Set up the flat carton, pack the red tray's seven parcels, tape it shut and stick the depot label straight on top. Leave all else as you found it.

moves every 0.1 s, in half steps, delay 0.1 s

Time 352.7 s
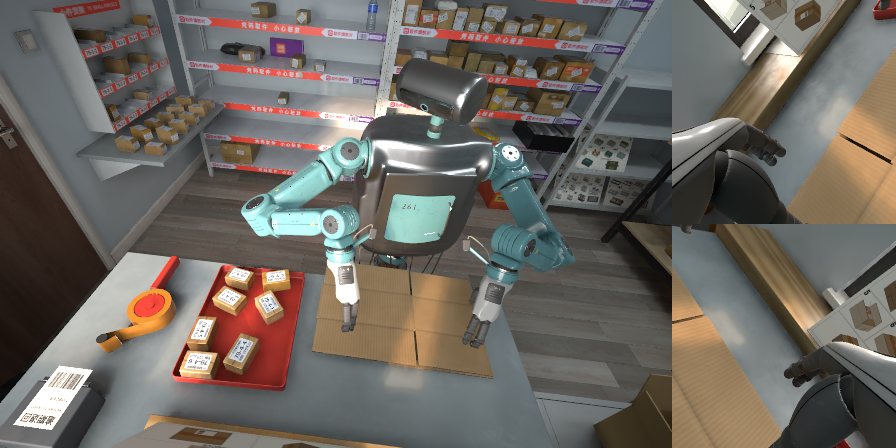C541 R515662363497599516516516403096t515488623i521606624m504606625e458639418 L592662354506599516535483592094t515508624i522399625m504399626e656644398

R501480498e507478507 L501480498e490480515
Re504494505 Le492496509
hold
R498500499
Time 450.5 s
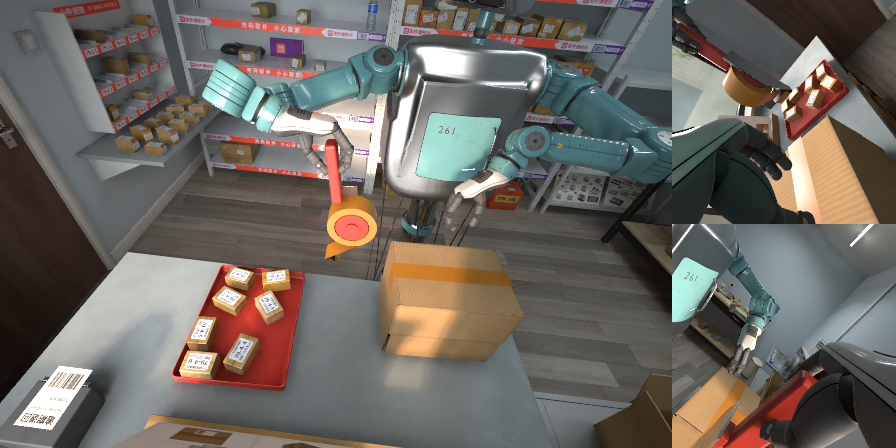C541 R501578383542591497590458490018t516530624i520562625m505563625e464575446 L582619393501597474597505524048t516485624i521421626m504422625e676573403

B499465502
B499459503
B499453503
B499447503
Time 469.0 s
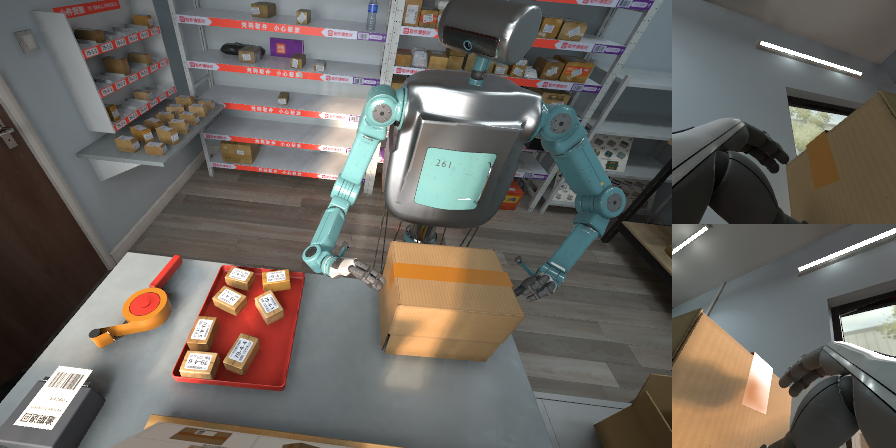C541 R537660376584520449492412453070t515504624i522589625m504589625e519654473 L629660371411520459498588547070t515496624i521411626m504411625e710630439

hold
hold
R512500501 L482500502
R523500501 L465500503
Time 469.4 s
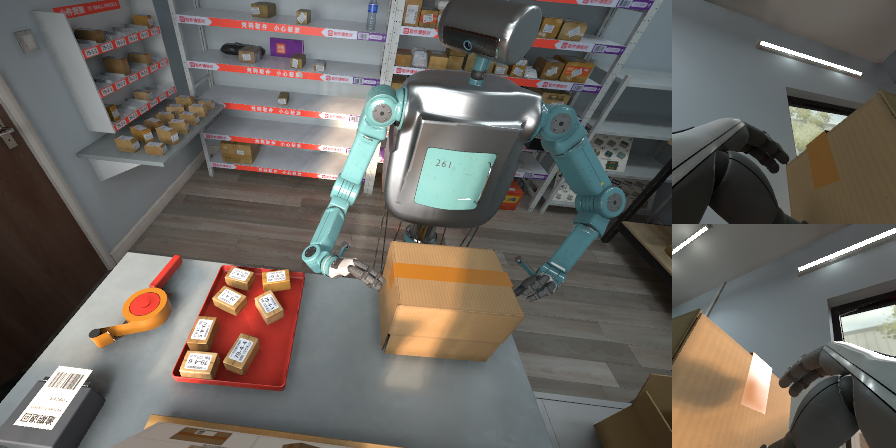C541 R537660376584520449493412453070t515504624i522589625m504589625e519654473 L628660371411520459498588547070t515496624i521411626m504411625e710631439

R525500502 L462500503
R522500500 L470500502
R520500499 L477500502
R520500499 L482500502
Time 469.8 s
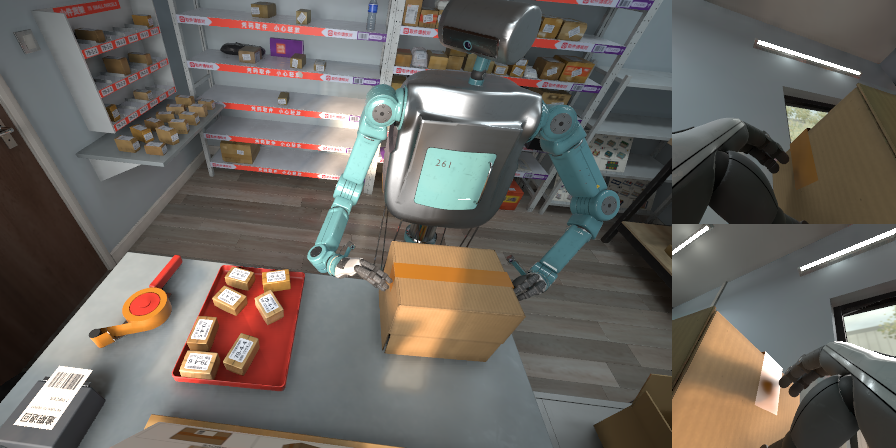C541 R542660376584520449492412453070t514505624i521589625m504589625e522655474 L621660371411520459498588547070t514496624i521411626m504411625e707633439

hold
Rt504499500 L486500503
Rt506499500 L487500501499502502500t504501500i502501500
Rt506498500 Lt505501500
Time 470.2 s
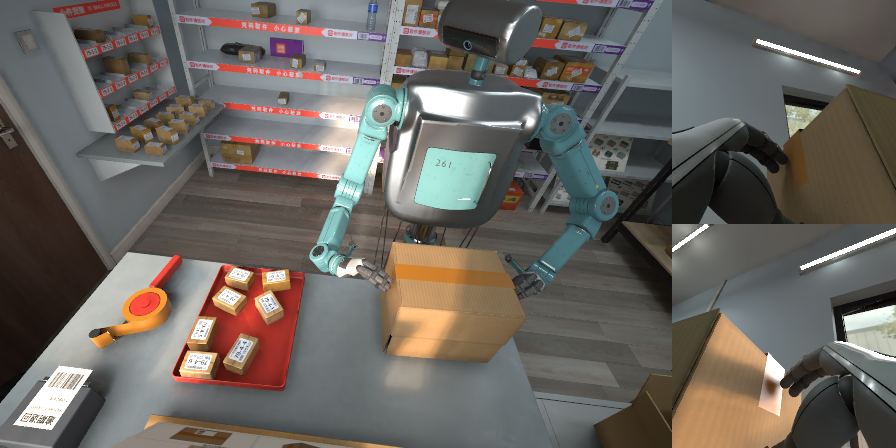C541 R542660376583520448492412453069t511505624i520590625m504589625e522655475 L621660372411521459498588547069t512495624i520410625m504411625e707633439

Rt507498500 Lt506501500
R514496500500498500500t508498501i503499501 L487496501502502501500i503501500
R513466499506496499500e487496513 L487466501506502502500t507501501e513484494
R513436499512494496500t509499501e473492523 L486434500512504503500
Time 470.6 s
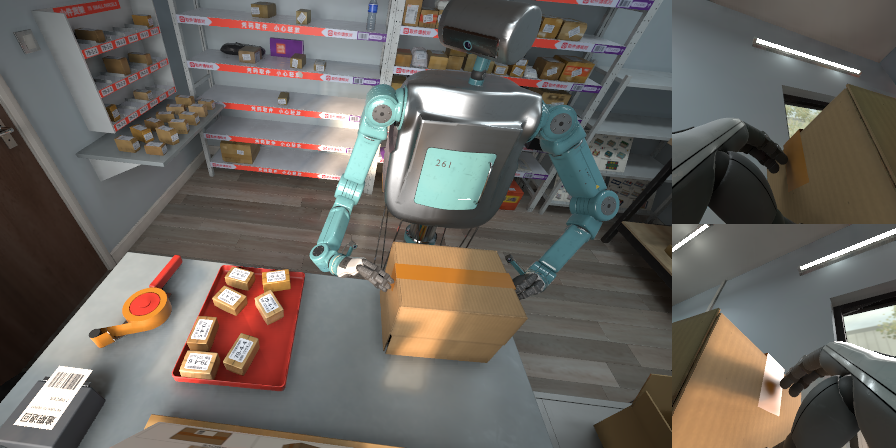C541 R542657376583521449492413452070t512504624i520588626m504589625e521654476 L621658371411521459498587549070t512496624i520411625m504411625e709631438

R514436500523492494500 L484434502523510505500t508500501
R516452498533490490500t509499500 L484450502532512507500i503500501
R516466498535488487500t510499500i503501500 L486464500536512507500t509499501
R514476497535488487500t510500500 L484474499538512508500i503499501
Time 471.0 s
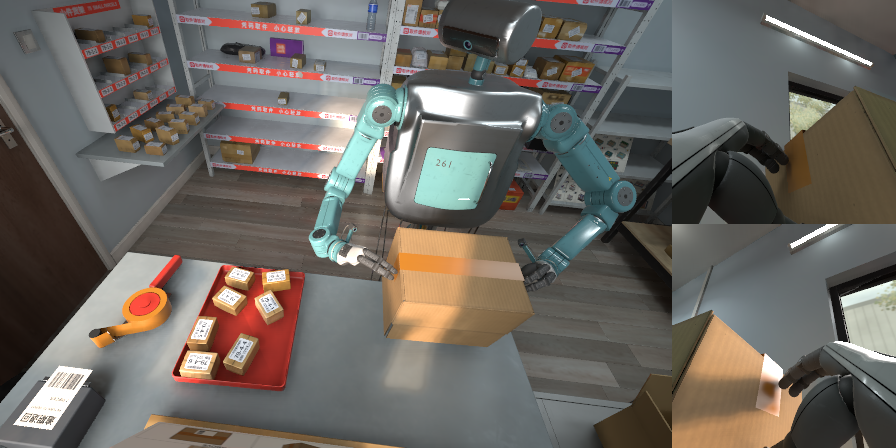C541 R542646376587526458491425434070t513503624i521588626m504589625e511651480 L621647371408526470500575566070t513497624i521412625m504411625e716623438

R516486498536490485500t510500500i502502499 L484484499538510508500t509499500i503499500
R516494498537492484500t510501500 L484492499537508510500t506500500i502499500
R517498499537492484500i501503500 L484496499538508511500t503496500i500503500m500502500
R516498498537492484500t511502501e451472494 L483496501538508511500t502490501i499505500m500503500
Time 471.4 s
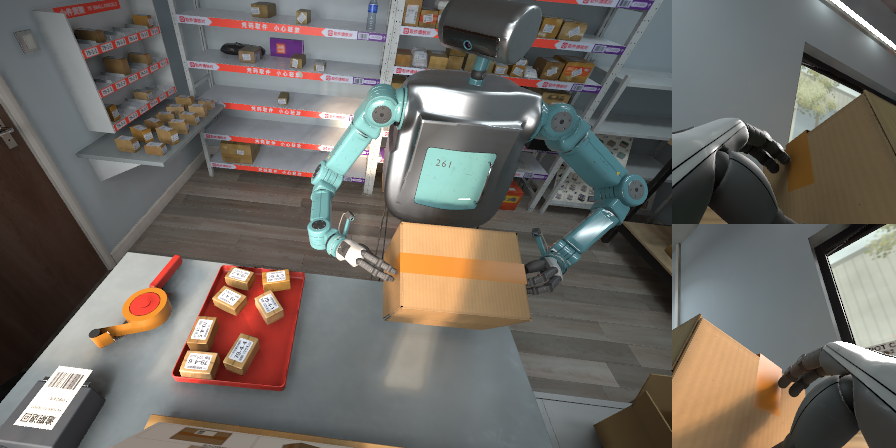C541 R541645376592528471490446416071t514503624i522588625m504589625e500645480 L621645371405528484501553585070t513497624i522412626m504411625e718618437

R516498498537494484500e452470492 L483498501538506511500t503491501
R514500500537496484500i500503500e457468493 L483498501537506513500t504493501i501503500m500501500
R516502501537496484500t510502501e461468491 L484498499537506513500t506496500i501502500m500499500
R516504501538496482500t510503501i499502500e464470488 L484502499537504513500t506498500i501501500
